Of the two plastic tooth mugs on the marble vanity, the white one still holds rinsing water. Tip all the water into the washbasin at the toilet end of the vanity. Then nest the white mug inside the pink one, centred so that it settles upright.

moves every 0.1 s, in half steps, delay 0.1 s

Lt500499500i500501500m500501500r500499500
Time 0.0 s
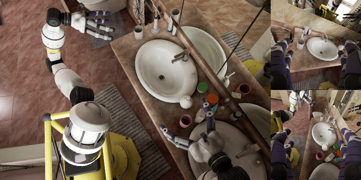C568 R541752313461543581586486549202t529383735i529616735m471616735r471384735e545827217 L435777479592537508523462410202t529617735i529383734m471383734r471617734e315854453

L503504503t500488500i500512500m500512500r500488500
L507512506501500502500i500512500m500512500r500488500
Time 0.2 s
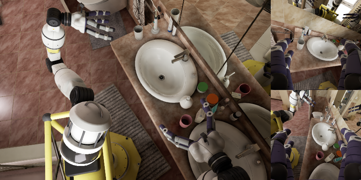C568 R541752313461543581586486549202t529383735i529616735m471616735r471384735e545827217 L435777479592537508523462410202t529616735i529384735m471384735r471616735e315854453

L515524513503500505500t500490500i500511500m500511500r500489500
L524534519504498507500t500494500i500511500m500511500r500489500
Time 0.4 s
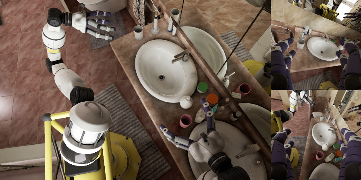C568 R541752313461544581586486549202t529383735i529616735m471616735r471384735e545827217 L436779480592538508523463410185t529605735i529395735m471395735r471605735e314854452

L529546527505498510500t500495500i500511500m500511500r500489500
L531552530507498512500t500494500i500511500m500511500r500489500e499494502
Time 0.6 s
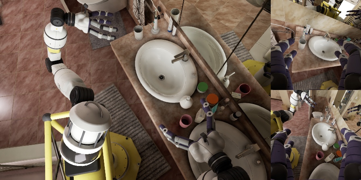C568 R541752313461544581586486549202t529383735i529616735m471616735r471384735e545827217 L439783482591541509525465410175t529602735i529401735m471401735r471599735e314853452

L533554530509496513500t500493500i500511500m500511500r500489500e499494502
L535554529509496513500t500492500i500510500m500510500r500490500e496490501
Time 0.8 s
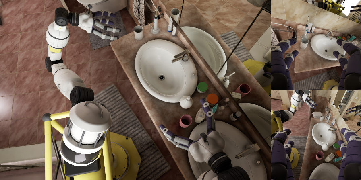C568 R541752313461544581586486549202t529383735i529616735m471616735r471384735e545827217 L443789486589545510526469409165t529598735i529408735m471408735r471592735e314853452

L536554527508496515500t500492500i500504500m500504500r500496500e496484505
L537554530508494517500t500492500i500503500m500503500r500497500e499480510
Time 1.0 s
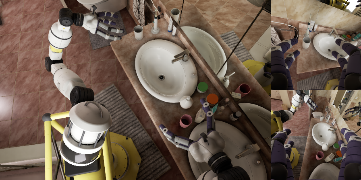C568 R540752313461544581586486549202t529383735i529616735m471616735r471384735e545827217 L447796489586549512529473408153t529592735i529414735m471414735r471586735e314852452

L539554530510494517500t500501500e500476513
L538552528511496518500t500496500i500515500m500515500r500485500e500474515
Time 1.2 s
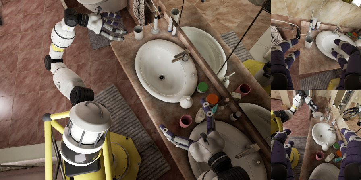C568 R541752313461544581586486549202t529383735i529616735m471616735r471384735e545827217 L451802493583554515532478408147t529587735i529415735m471415735r471585735e314850454

L538554526511496518500i500501500m500501500r500499500e503466518
L541552524513494520500t500491500i500508500m500508500r500492500e508462523
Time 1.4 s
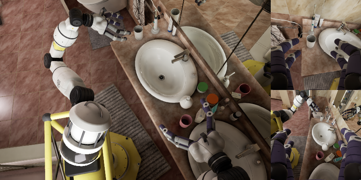C568 R540752313461544581586486549202t529383735i529616735m471616735r471384735e545827217 L455808496578559518534484407140t529587735i529422735m471422735r471578735e314847455

L538542521513494520500t500498500i500494500m500494500r500507500e511462526
L532534518511496518500
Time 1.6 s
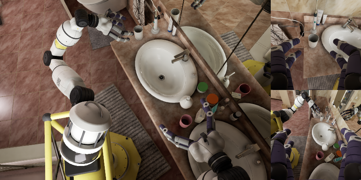C568 R541752313461544581586486549202t529383735i529616735m471616735r471384735e545827217 L459814498573564522536490407135t529582735i529422735m471422735r471578735e315843458

L526528512508496515500i500494500m500494500
L517516507505496510500
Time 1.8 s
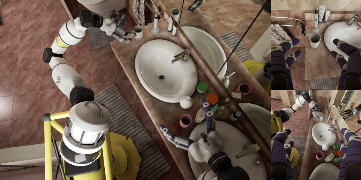C568 R541752313461544581586486549202t529383735i529616735m471616735r471384735e545827217 L463818501569568525538496407140t529584735i529418735m471418735r471583735e317838461

L508506502505498506500
L502502501
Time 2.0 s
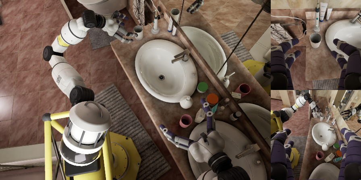C568 R541752313461544581586486549202t529383735i529616735m471616735r471384735e545827217 L464819501566570527539499408141t529584735i529417735m471417735r471583735e318835463

hold
hold
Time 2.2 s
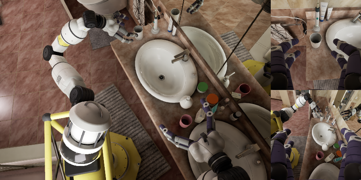C568 R541752313461544581586486549202t529383735i529616735m471616735r471384735e545827217 L464819501566570528539500408142t529584735i529417735m471417735r471584735e318834463

L504504501t500491500i500504500m500504500r500496500
L508508502
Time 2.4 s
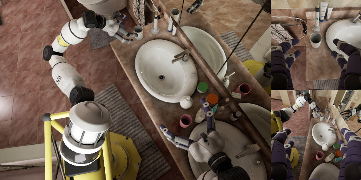C568 R541752313461544581586486549202t529383735i529616735m471616735r471384735e545827217 L464819501566570528539500408141t529584735i529417735m471417735r471583735e318835463

L513514506t500494500i500504500m500504500r500496500
L517518507t500500499i500504500m500504500r500496500
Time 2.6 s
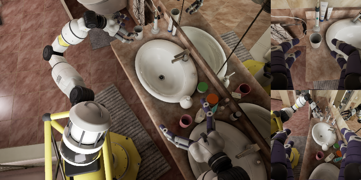C568 R541752313461544581586486549202t529383735i529616735m471616735r471384735e545827217 L465821502566570528539500408131t529576735i529420735m471420735r471580735e318834463

L521520508i500504500m500504500r500496500e505504504
L521522508i500504500m500504500r500496500e507504504
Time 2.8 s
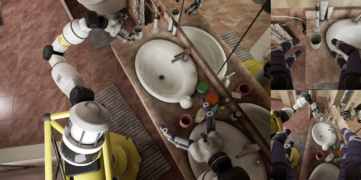C568 R541752313461544581586486549202t529383735i529616735m471616735r471384735e545827217 L467823503566570528539500408129t529576734i529422735m471422735r471578735e318834464

L520522510t500498501i500504500m500504500r500496500
L520520510t500497501i500504500m500504500r500496500
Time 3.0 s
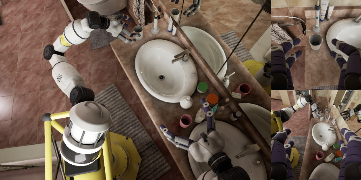C568 R541752313461544581586486549202t529383735i529616735m471616735r471384735e545827217 L470825504566570528539500408127t529577734i529424735m471424735r471576735e319834464

L519522508t500497500i500505500m500505500r500495500
L521522508t500497500i500505500m500505500r500495500
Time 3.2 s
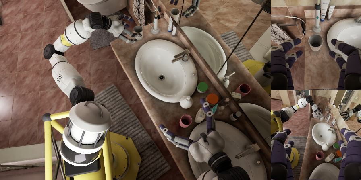C568 R540752313461544581586486549202t529383735i529616735m471616735r471384735e545827217 L472827505566570528539500408123t529574735i529426735m471426735r471574735e320834465

L520522510t500497500i500505500m500505500r500495500
L520522510t500496500i500505500m500505500r500495500e507504504
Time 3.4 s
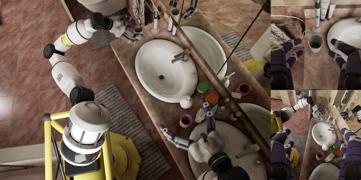C568 R541752313461544581586486549202t529383735i529616735m471616735r471384735e545827217 L474830505566570528539500408118t529573735i529429735m471429735r471571735e320833465

L519522508t500496500i500505500m500505500r500495500
L519520508t500496500i500505500m500505500r500495500
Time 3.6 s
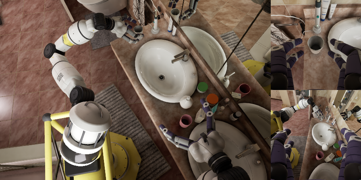C568 R541752313461544581586486549202t529383735i529616735m471616735r471384735e545827217 L477833507566570528539500408112t529570735i529432735m471432735r471568735e321833466

L517516507t500495500i500505500m500505500r500495500
L513516506t500495500i500505500m500505500r500495500
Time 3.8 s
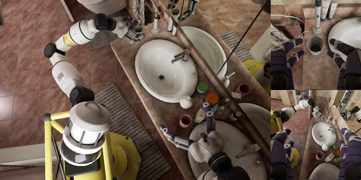C568 R540752313461544581586486549202t529383735i529616735m471616735r471384735e546827217 L479835507566570528539500408107t529568735i529435735m471435735r471565735e321833466

L510510503t500495500i500505500m500505500r500495500
L506504502t500495500i500505500m500505500r500495500
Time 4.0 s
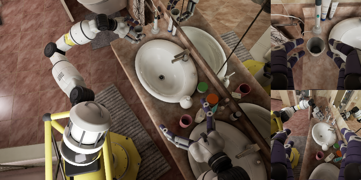C568 R541752313461544581586486549202t529383735i529616735m471616735r471384735e546827217 L480836508566570528539500408101t529564735i529438735m471438735r471562735e322832467

L502502501t500495500i500505500m500505500r500495500
Lt500495500i500505500m500505500r500495500
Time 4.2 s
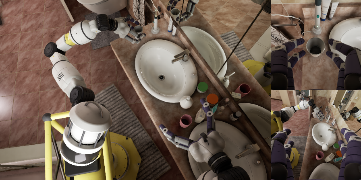C568 R541752313461544581586486549202t529383735i529616735m471616735r471384735e546827217 L481837508566570528539500408095t529561735i529441735m471441735r471559735e322832467

Lt500495500i500505500m500505500r500495500
Lt500495500i500505500m500505500r500495500
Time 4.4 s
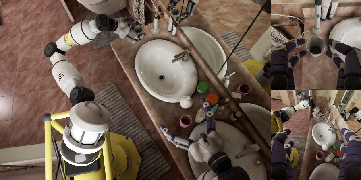C568 R540752313461544581586486549202t529383735i529616735m471616735r471384735e546827217 L481837508566570528539500408089t529558735i529444735m471444735r471557735e322832467

Lt500495500i500505500m500505500r500495500
Lt500495500i500505500m500505500r500495500
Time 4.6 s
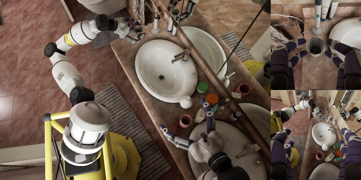C568 R541752313461544581586486549202t529383735i529616735m471616735r471384735e546827217 L481837508566570528539500408083t529555735i529447735m471447735r471554735e322832467

Lt500495500i500506500m500506500r500494500
Lt500495500i500506500m500506500r500494500
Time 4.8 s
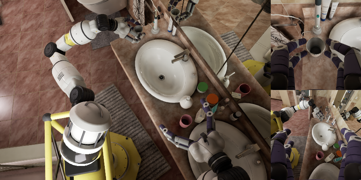C568 R541752313461544581586486549202t529383735i529616735m471616735r471384735e546827217 L481837508566570528539500408077t529552735i529449735m471449735r471551735e322832467

Lt500494500i500506500m500506500r500494500
Lt500494500i500506500m500506500r500494500
